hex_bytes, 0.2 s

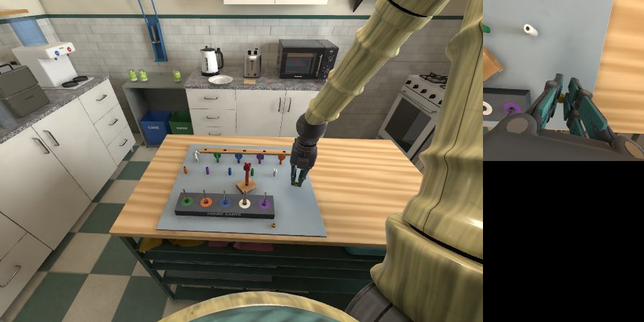R 212 542 520, 0 100 0, 96 0 -27, 12. Base. Head -23 41. Camera 636, 0 66 75, 100 0 0

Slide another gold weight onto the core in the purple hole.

6536976D17F8817AFDFFC800800800800800
